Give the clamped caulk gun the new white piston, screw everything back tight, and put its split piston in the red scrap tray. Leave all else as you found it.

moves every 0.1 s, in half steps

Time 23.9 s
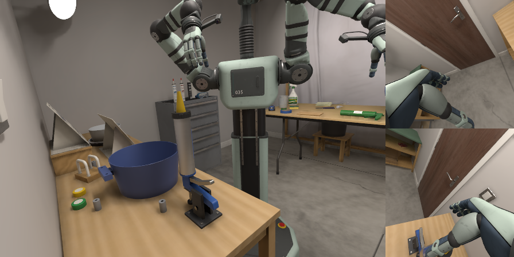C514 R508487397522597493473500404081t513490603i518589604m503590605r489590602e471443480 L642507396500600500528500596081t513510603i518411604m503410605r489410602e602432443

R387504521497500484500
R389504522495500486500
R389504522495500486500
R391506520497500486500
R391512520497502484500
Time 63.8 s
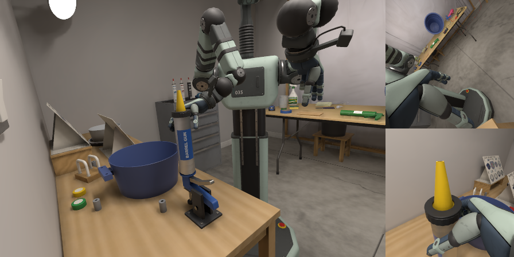C514 R492533396470564430408500540078t512494605i517584605m503585606r490586602e526448446 L575517369500600500429500430081t513511603i520411604m505411605r492466556e594458413

hold
R500500502t500501500i500499500r500499500
Rt500504500i500496500m500496500r500495500
Rt500505500i500495500
Rt500504500i500496500m500496500r500495500
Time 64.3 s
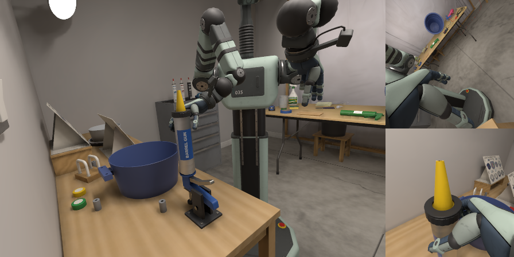C514 R492533396470564430408500539069t512499605i517579605m503581606r490581602e526448446 L575517369500600500429500430081t513511603i520411604m505411605r492466556e594458413

Rt500504500i500496500m500496500r500495500
Rt500504500i500496500m500495500r500495500
Rt500504500i500496500m500495500r500495500
Rt500504500i500496500m500495500r500495500
Rt500504500i500496500m500495500r500495500
Rt500504500i500496500m500495500r500495500
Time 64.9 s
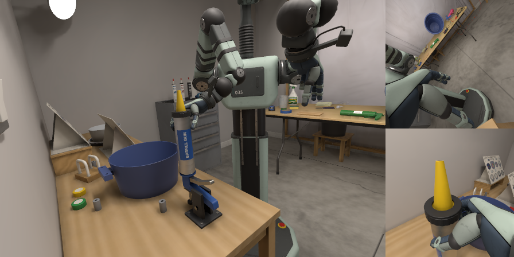C514 R492533396470564430408500539056t512505605i517573605m503573606r490573602e526448446 L575517369500600500429500430081t513511603i520411604m505411605r492466556e594458413

Rt500504500i500496500m500495500r500495500
Rt500504500i500496500m500495500r500495500
Rt500504500i500495500m500498500r500495500
Rt500501500i500499500
Rt501510499i500496499m500497499
Rt501518498i500491499m500494499r500498500
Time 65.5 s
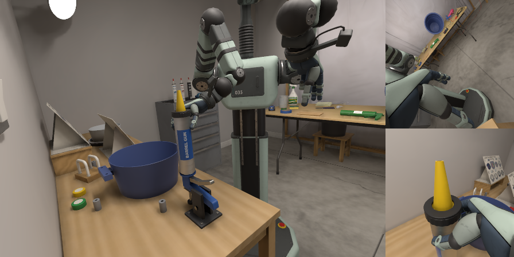C514 R492533397470564430408500539049t513508605i517569605m503570606r490566602e526448446 L575517369500600500429500430081t513511603i520411604m505411605r492466556e594458413

R500498502500496500500t501522497i500489499m500493499r500497500
R496498502500466500500
R492500502500428498500t501522496i500487498m500491498e431472520
R492500504500422498500i500486498r500496499
R494500504500438498500
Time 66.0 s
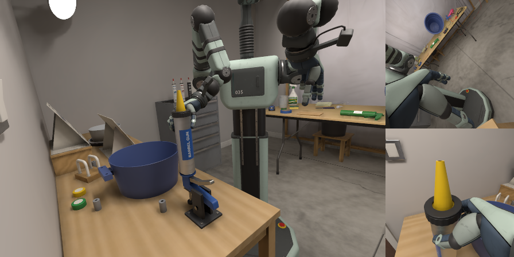C514 R492533396500565424400500500047t513509604i518568605m503569605r490565602e515443450 L575517370500600500429500430081t513511603i520411604m505411605r492466556e594458413

R496500502500450498500
R498500504500454498500
R500500504500456498500
R500502504500460498500
R502500504500462498500
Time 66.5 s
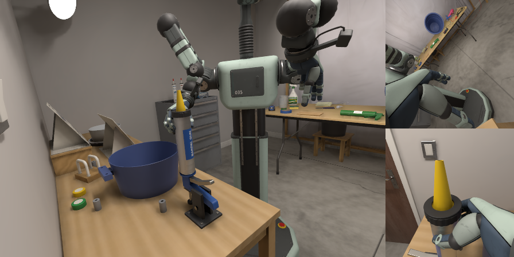C514 R491533396531565430408500460047t513509604i518568605m503569605r490565602e479444464 L575517369500600500429500430081t513511603i520411604m505411605r492466556e594457413

R502500502500464500500
R504500502500464498500
R504500502502462498500
R504500500502450498500
R502500500500432498500
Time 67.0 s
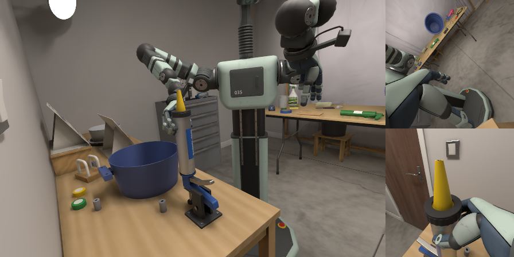C514 R491533396553565445428500430047t513509604i518568605m503569605r489565602e450466490 L575517369500600500429500430081t513511603i520411604m505411605r492466556e594457413

R502498500500420498500
R504498498500412498500
R504498498500406498500
R504498498500402498500
R506498498502396500500
